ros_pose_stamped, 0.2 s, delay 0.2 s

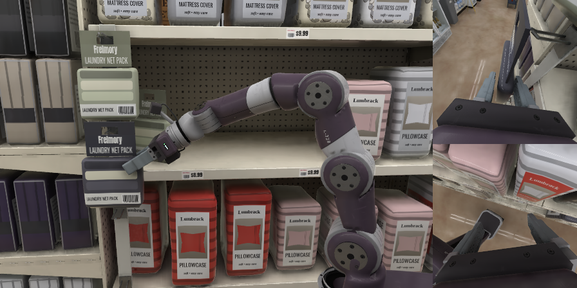R 361 -218 271, 27 24 -93, 66 -75 0, 94. L 134 706 441, -18 83 -53, 98 21 -2, 40. Camera -589 373 685, 96 16 -24, 17 -99 0
right_pose: {position: {x: 0.3611, y: -0.2180, z: 0.2711}, orientation: {x: -0.920, y: -0.345, z: -0.174, w: 0.068}}
right_gripper: {position: 0.0940}
left_pose: {position: {x: 0.1336, y: 0.7063, z: 0.4412}, orientation: {x: -0.554, y: -0.678, z: -0.299, w: 0.380}}
left_gripper: {position: 0.0403}

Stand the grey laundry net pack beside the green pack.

right_pose: {position: {x: 0.3615, y: -0.2169, z: 0.2712}, orientation: {x: -0.920, y: -0.345, z: -0.174, w: 0.068}}
left_pose: {position: {x: 0.1350, y: 0.6977, z: 0.4447}, orientation: {x: -0.551, y: -0.678, z: -0.303, w: 0.380}}
left_gripper: {position: 0.0341}
